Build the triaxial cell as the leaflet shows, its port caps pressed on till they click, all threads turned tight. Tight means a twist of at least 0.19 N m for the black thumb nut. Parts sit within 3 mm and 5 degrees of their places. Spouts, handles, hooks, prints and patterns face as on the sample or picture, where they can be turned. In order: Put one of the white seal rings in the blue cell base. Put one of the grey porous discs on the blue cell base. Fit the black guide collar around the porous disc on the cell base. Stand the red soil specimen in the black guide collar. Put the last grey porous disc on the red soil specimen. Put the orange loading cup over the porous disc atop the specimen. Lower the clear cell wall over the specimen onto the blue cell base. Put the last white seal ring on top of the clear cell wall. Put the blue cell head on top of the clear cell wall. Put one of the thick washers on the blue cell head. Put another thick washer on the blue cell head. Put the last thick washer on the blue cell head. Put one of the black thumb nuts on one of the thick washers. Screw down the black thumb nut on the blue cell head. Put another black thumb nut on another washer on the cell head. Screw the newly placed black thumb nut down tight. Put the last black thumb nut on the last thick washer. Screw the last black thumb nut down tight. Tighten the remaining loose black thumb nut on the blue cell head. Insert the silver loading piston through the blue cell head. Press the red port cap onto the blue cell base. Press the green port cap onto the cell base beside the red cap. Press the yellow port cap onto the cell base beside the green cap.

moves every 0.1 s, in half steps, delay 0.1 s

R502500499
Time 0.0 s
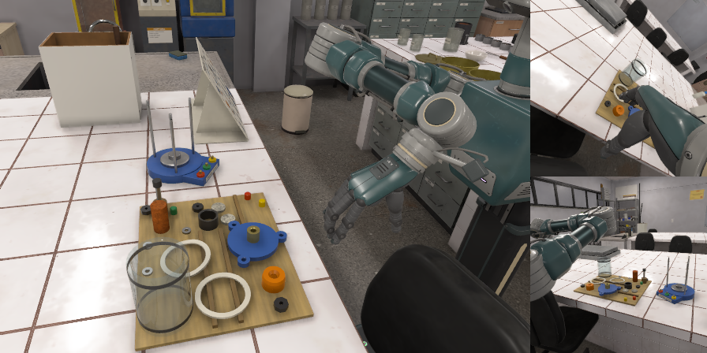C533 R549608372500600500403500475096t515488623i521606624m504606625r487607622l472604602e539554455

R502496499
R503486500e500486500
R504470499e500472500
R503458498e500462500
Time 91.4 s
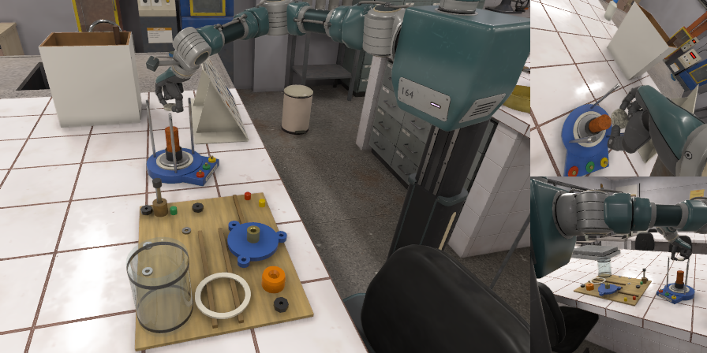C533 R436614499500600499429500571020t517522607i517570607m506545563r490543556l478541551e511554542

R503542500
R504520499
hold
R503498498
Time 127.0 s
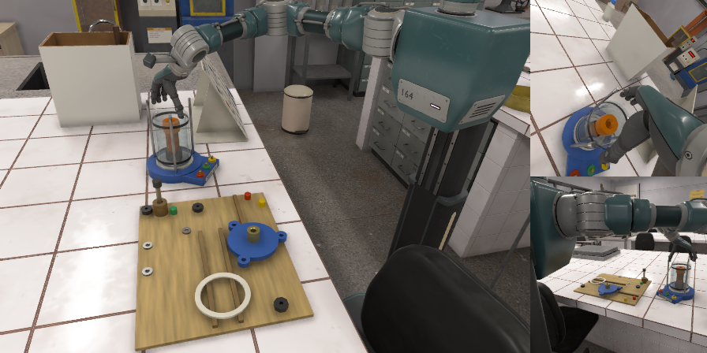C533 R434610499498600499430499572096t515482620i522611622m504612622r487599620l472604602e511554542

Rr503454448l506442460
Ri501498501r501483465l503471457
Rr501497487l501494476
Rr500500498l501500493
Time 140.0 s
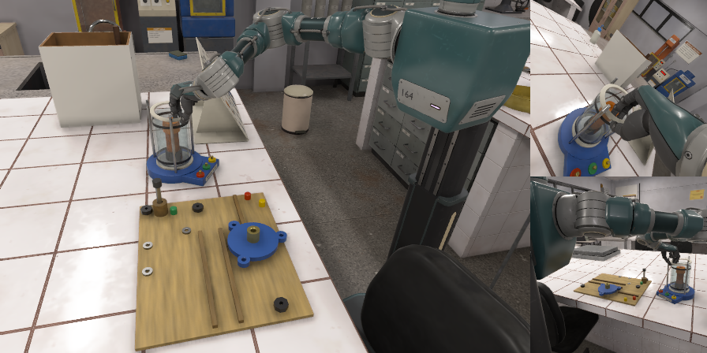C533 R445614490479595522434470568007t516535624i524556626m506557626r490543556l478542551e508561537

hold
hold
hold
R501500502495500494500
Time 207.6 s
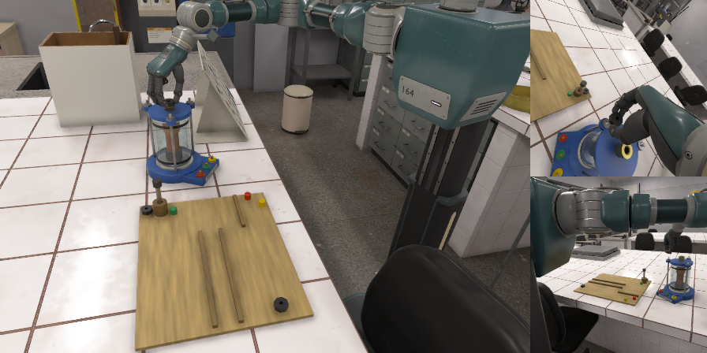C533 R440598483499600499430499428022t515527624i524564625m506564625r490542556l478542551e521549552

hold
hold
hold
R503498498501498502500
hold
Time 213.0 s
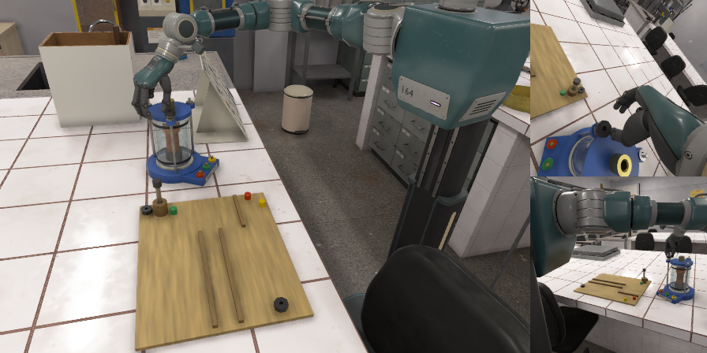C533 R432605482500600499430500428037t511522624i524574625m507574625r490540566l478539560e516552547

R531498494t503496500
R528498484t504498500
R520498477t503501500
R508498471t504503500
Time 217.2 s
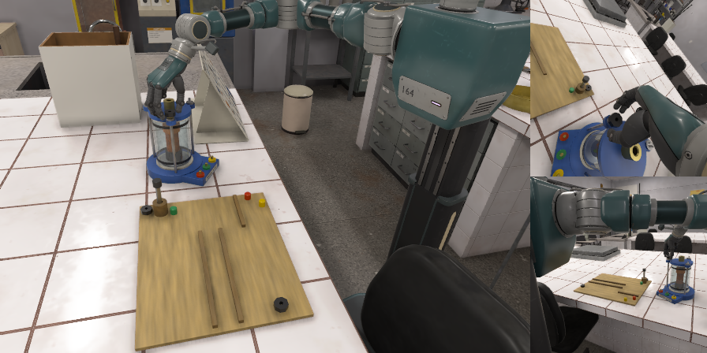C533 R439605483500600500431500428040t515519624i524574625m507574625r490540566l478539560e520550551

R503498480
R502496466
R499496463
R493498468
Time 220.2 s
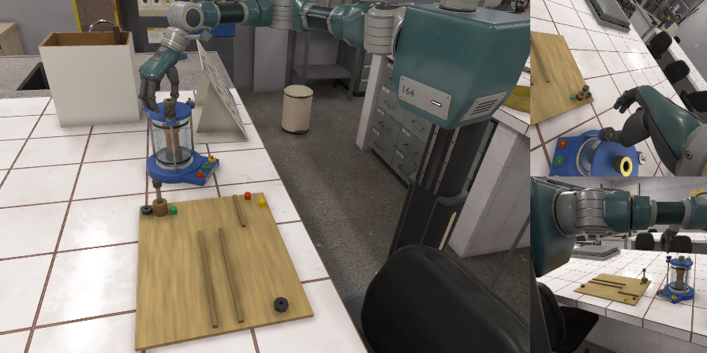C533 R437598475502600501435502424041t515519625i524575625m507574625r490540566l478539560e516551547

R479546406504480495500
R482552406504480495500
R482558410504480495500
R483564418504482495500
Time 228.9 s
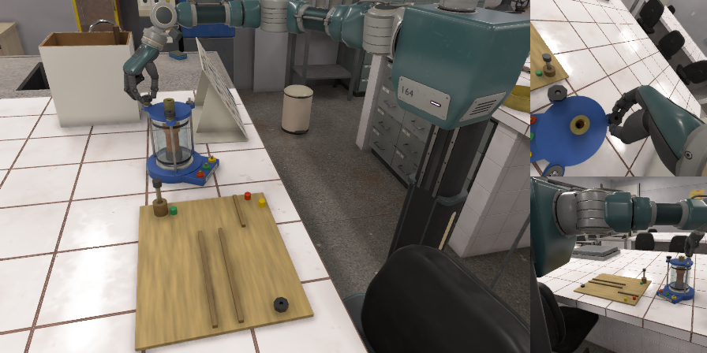C533 R418605505510599503422510438021t515529624i524566626m506565625r490543556l478541551e511552542

R504498499
R504496499500500500500
hold
hold
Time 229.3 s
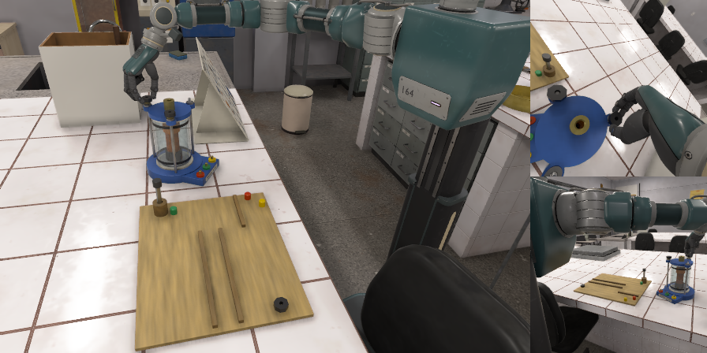C533 R418605505510599503422509438021t514528624i524565625m506564625r490543556l478541551e511552542

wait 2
R506498498t501510498i499494499m500496499
Rt500503500i500498500m500499500
Rt500499500i500501500m500501500
Rt500499500i500501500m500501500
Rt500498500i500502500m500502500
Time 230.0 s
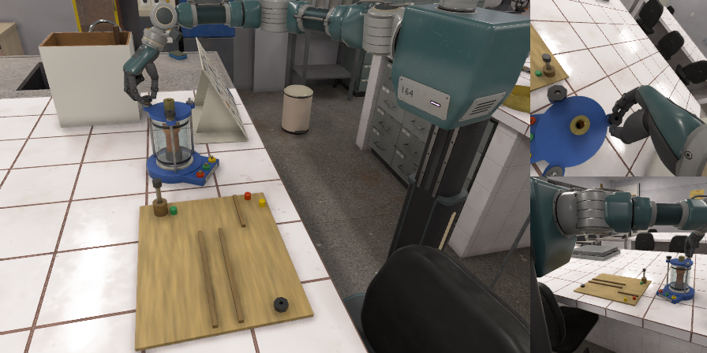C533 R419605505510600502422509438023t514527625i524566626m506565625r490543556l478541551e511552543

Rt500498500i500502500m500502500
Rt501494500i500506500m500506500r500499502l500499501
Rt501493500i500507500m500509500l500499503
Rm500506500r500498506l501498506
Rr500499504
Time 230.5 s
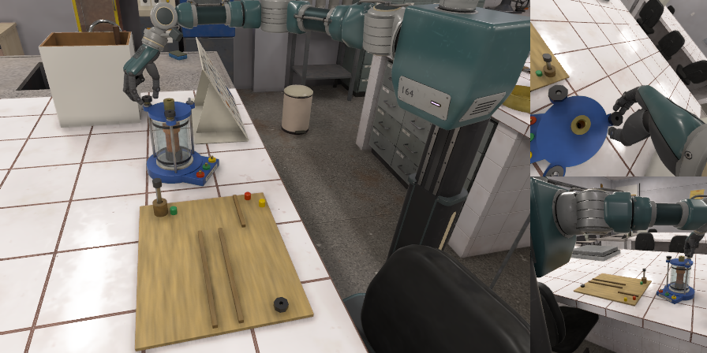C533 R419605505510599503422509438035t514522625i524572626m506572625r490542558l478540552e511552543

Rl500500503
Rr500500502l500500503
Rl500500502
Rr500500502
Rr500500502l500500501
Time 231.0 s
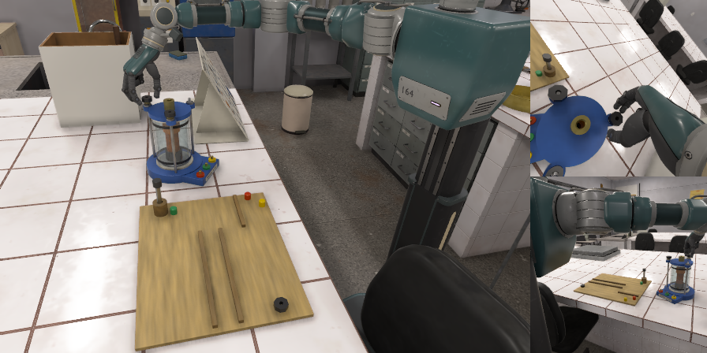C533 R419605505510599503422509438041t515519625i524575626m506575625r490541563l478539558e511552542

hold
R503498498500500503500r500500502
R503498498499500508500r500499501
R506500498497502512500r500499501
R506500498497502512500
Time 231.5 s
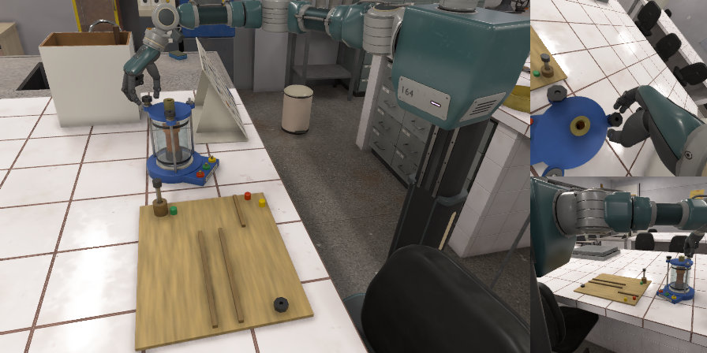C533 R418605504506600502421506438041t515519625i524575626m506575625r490540566l478539559e512552543

R506498498497500510500
hold
R503498498500500503500
hold
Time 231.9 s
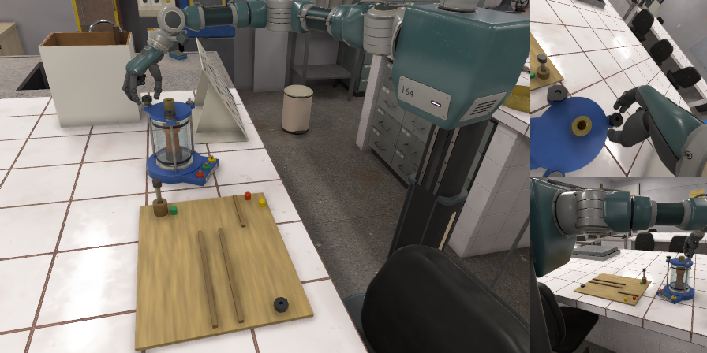C533 R419605504500600500421500439041t515519625i524575626m506575625r490540566l478539559e515552546

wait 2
R505498496
R501500482
R495500466
R491498464
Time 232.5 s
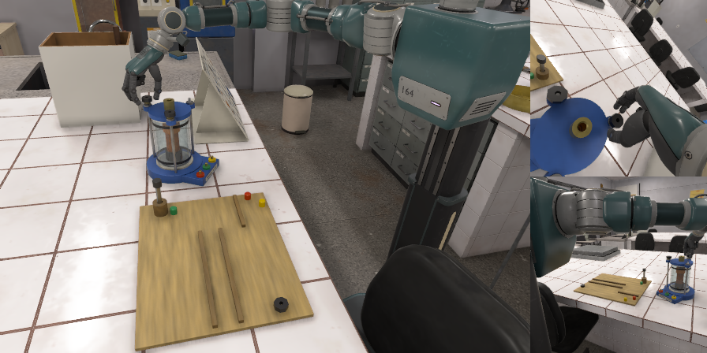C533 R418605503500600500421500439041t515519625i524575626m506575625r490540566l478539559e515552546

R487498470
R482498479t500504499i500499499
R476498488t498506499
R472498503t497506499
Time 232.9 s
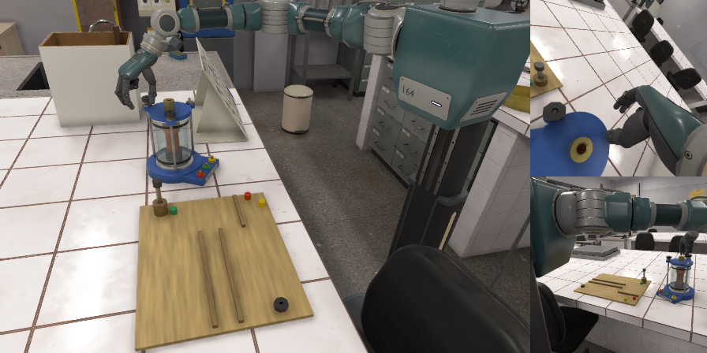C533 R415605496500600500421500439044t518516625i524575626m506575625r490540566l478539559e510553542

R475498516t495504499
R485498526t494501500
R494498532t494498500
R507500532t495495501
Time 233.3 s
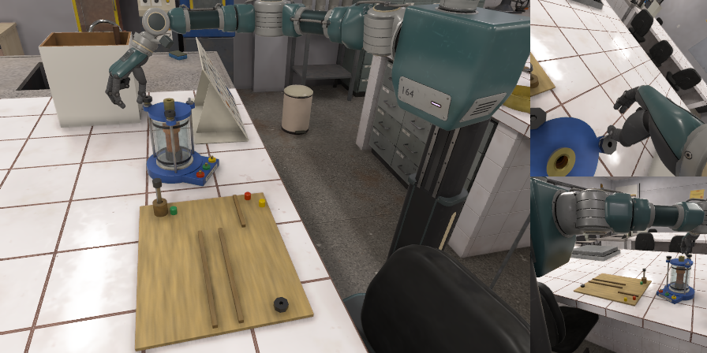C533 R409605498500600500421500439034t517526623i524574625m506575625r490540566l478539559e507554537

R519500528t497492501
R530500520t499491501
R533498510t501492501
R532498496t503495501
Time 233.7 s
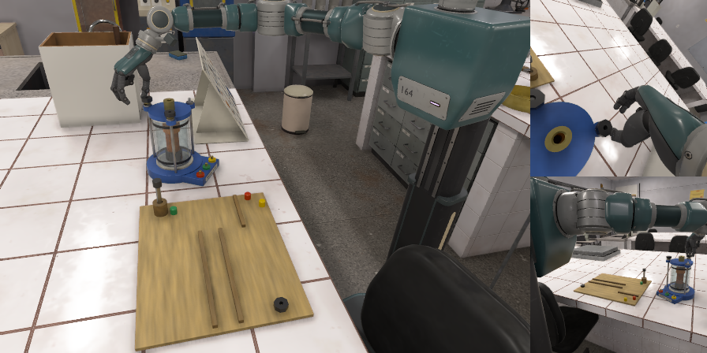C533 R412605504500600500421500439038t511521624i524574625m506575625r490540566l478539559e510554541

R529498485t504497501
R522500479t503501500
R512500473t503503500
R501498472t501504500
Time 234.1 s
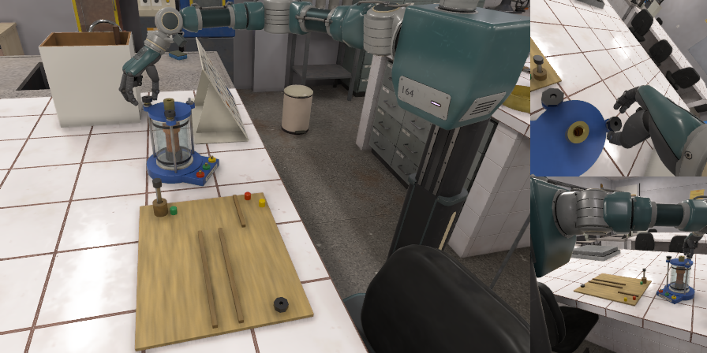C533 R417605502500600500421500439044t514515625i524574625m506575625r490540566l478539559e513553545

R491498472
R482498479t500506499
R476498488t499507499
R472498503t497507499
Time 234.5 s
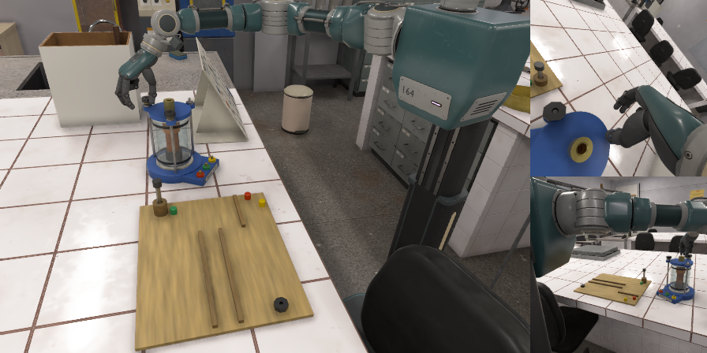C533 R415605496500600500421500439044t518516625i524574625m506575625r490540566l478539559e510554542

R476498515t496504499e480498477
R484498525
R494498532t495497500
R509500531t496495501
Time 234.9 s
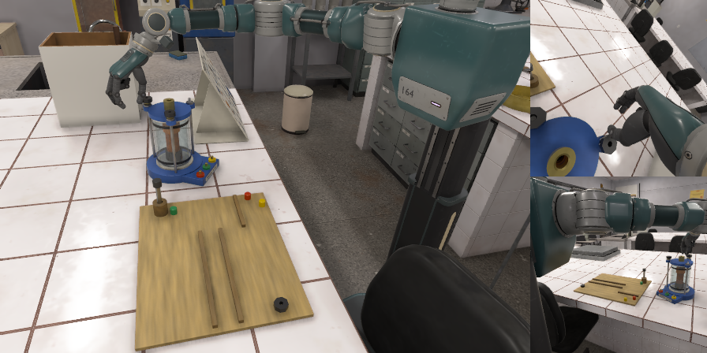C533 R409605498500600500421500439033t517526623i524574625m506575625r490540566l478539559e507554537

R519500528t497492501
R528500521t500491501
R533498510t501491501
R534498495t503493501
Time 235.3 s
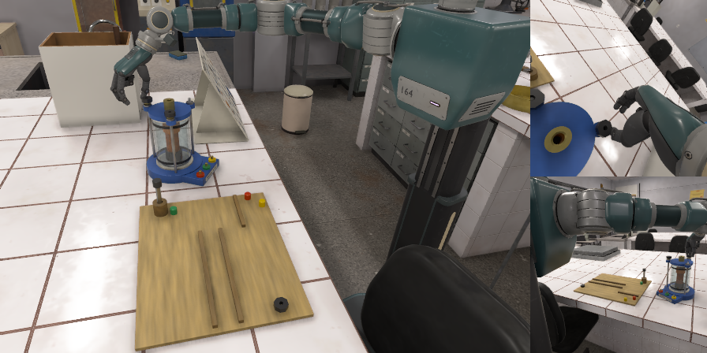C533 R411606504500600500421500439037t511522624i524574625m506575625r490540566l478539559e510553541

R529498485
R522498479t504498501
R512498473t502502500
R501500472t501504500
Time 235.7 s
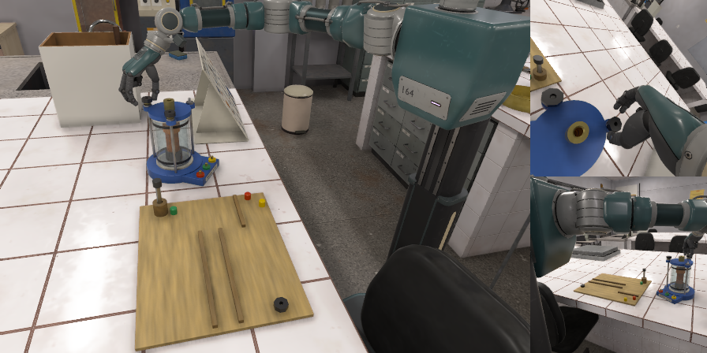C533 R417605502500600500421500439045t514515625i524574625m506575625r490540566l478539559e513553545

R492498473t501506499
R483498480t500506499
R476498488t499507499
R471498502t497506499
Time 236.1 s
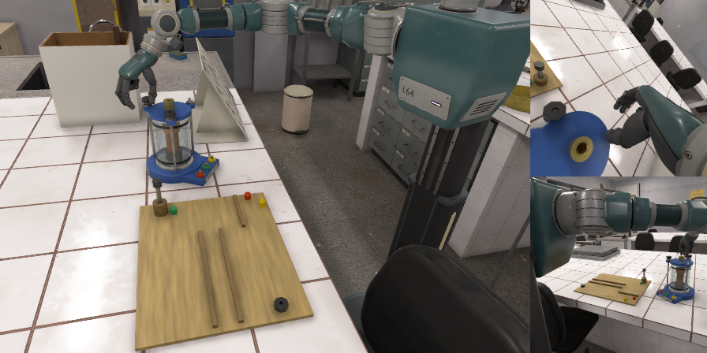C533 R415606497500600500421500439043t518516625i524574625m506575625r490540566l478539559e511553542

R475498514t496504500
R484498525t495501500
R496498531t495498501
R509500531t495495501
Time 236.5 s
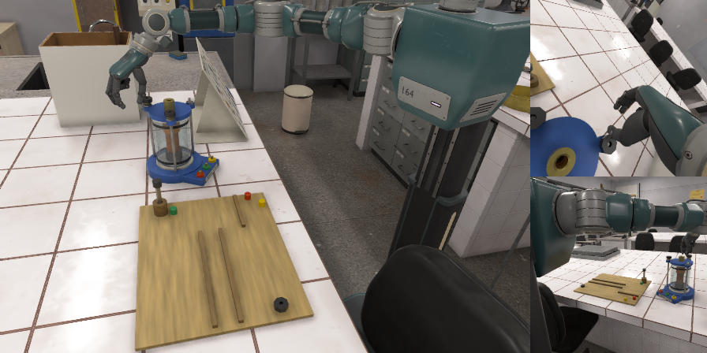C533 R409605498500600500421500439034t517526624i524574625m506575625r490540566l478539559e507554537

R519500531t497493501
R528500521t499491501
R536498511t502492501
R540498500t503494500
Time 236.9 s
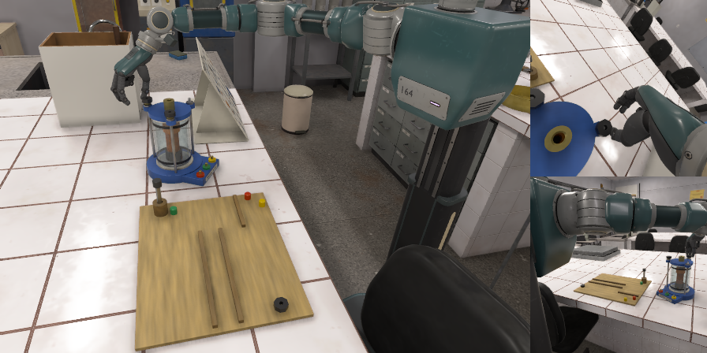C533 R412606504500600500421500439037t511522624i524574625m506575625r490540566l478539559e510554541

R540498497t504496500
R528500497t502500500
Rt501502500
Rt501503500
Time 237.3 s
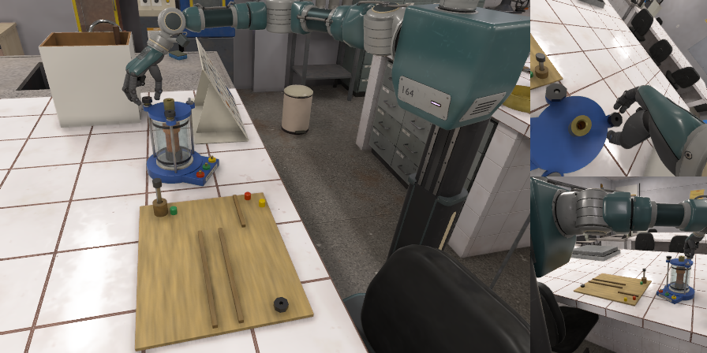C533 R419606504500600500421500439043t514516624i524574625m506575625r490540566l478539559e515553547

hold
hold
hold
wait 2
R503496500
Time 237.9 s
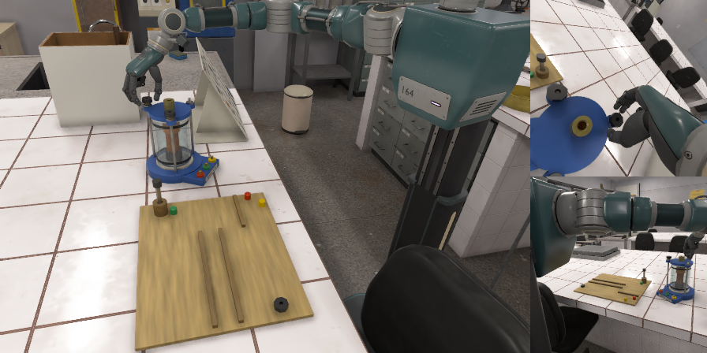C533 R419606504500600500421500439040t515519624i524574625m506575625r490540566l478539559e515553546

hold
hold
hold
R500498483
R495496466
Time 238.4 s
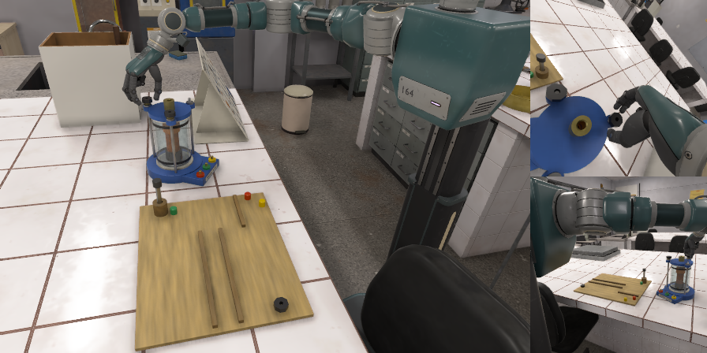C533 R418606504500600500421500439040t515519624i524574625m506575625r490540566l478539559e515553546

R491496462
R487498470e478498477
R482498479t499505500
R474498489t497507499
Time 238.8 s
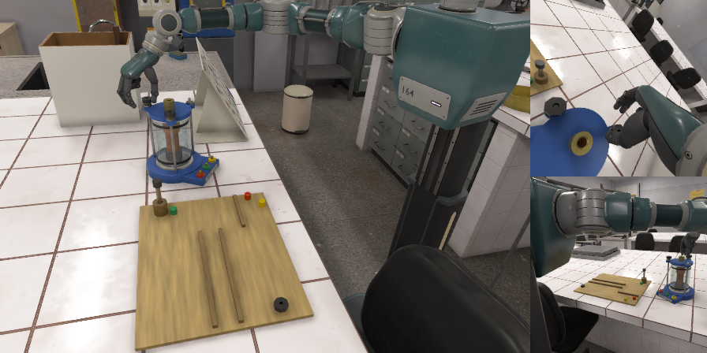C533 R416605498500600500421500439045t517514625i524574625m506575625r490540566l478539559e511553543

R472498503t495507499
R475500516t493505499
R485500526t493501500
R496500531t494498500
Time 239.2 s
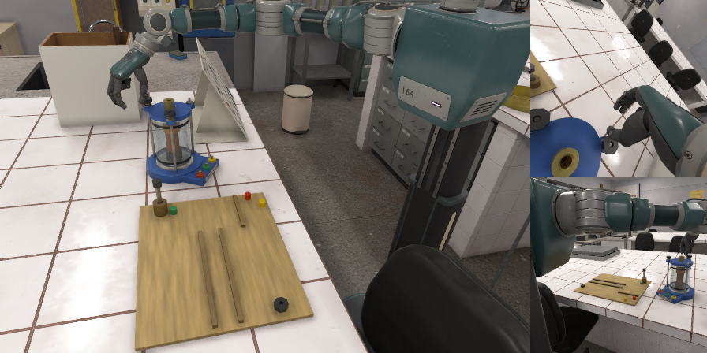C533 R410605497500600500421500439036t517524624i524574625m506575625r490540566l478539559e507554537

R509498531t496495500
R518498527t498494501
R526498518t501494501
R532498509t502496501
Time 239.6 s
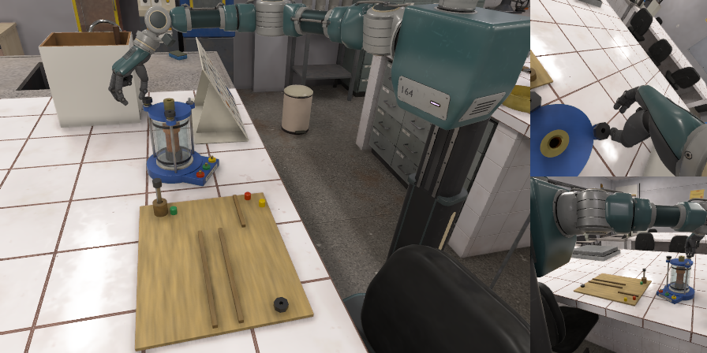C533 R410605504500600500421500439037t511522624i524574625m506575625r490540566l478539559e509554539

R538500501t503499500
R540500497t503500500
R528498497
R513498498
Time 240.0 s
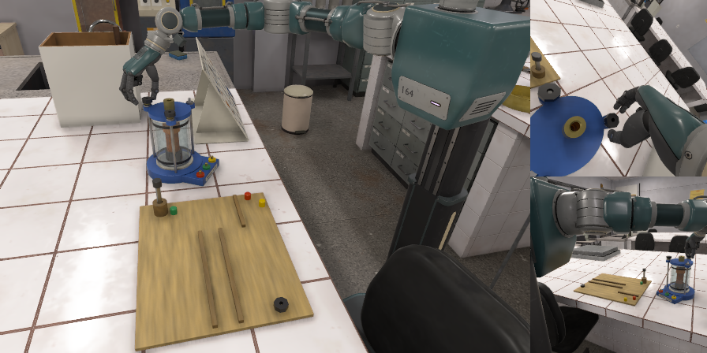C533 R417606505500600500421500439041t514519624i524574625m506575625r490540566l478539559e514553546

hold
hold
hold
hold
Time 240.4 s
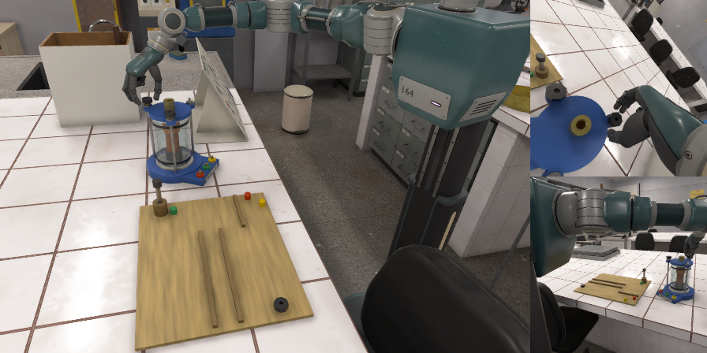C533 R418606505500600500421500439041t515519624i524574625m506575625r490540566l478539559e515553546

R498498481
R493500465
R490500460
R489498468
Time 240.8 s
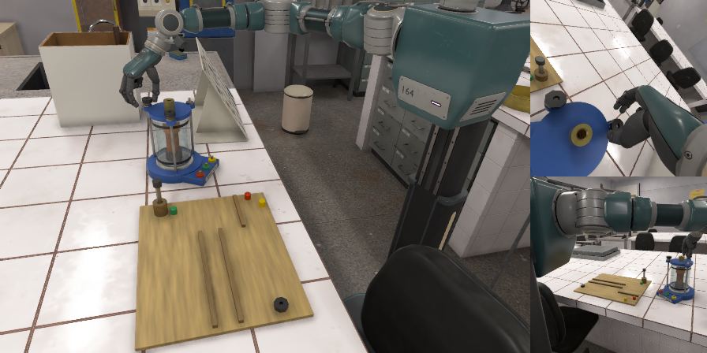C533 R417606500500600500421500439044t515515625i524574625m506575625r490540566l478539559e513553545

R482498479t500506500
R474498489t498508499
R473498501t496509499
R476498515t493507499
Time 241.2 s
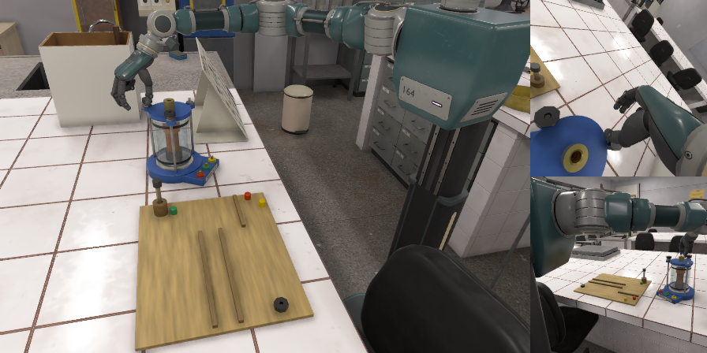C533 R413606496500600500421500439040t520519624i524574625m506575625r490540566l478539559e509554540

R485498526t493502500
R496498531t494498500
R507498530t495495500
R518498527t497493501
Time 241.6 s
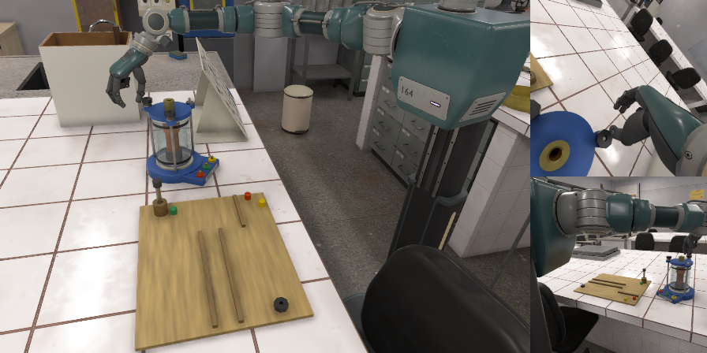C533 R409606501500600500421500439033t513526623i524574625m506575625r490540566l478539559e507555537

R526498515t500493501
R532498509t502494501
R538498501t503495500
R540498497500496500500t504496500
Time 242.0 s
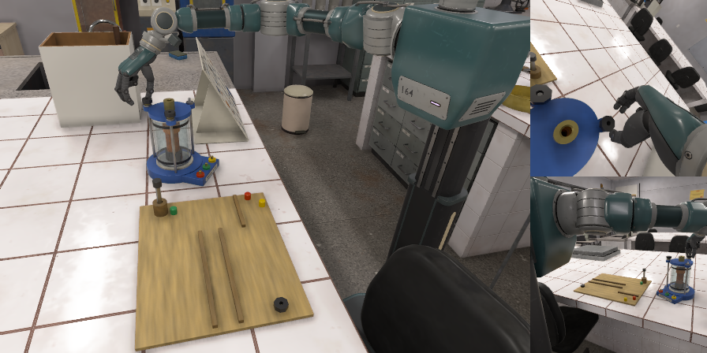C533 R414606505500600500421500439040t511519624i524574625m506575625r490540566l478539559e511554542

R528498497499482498500t503499500
R510498500499464498500t502501500
R502500499500444500500t501502500e468508464
R502500499500430500500
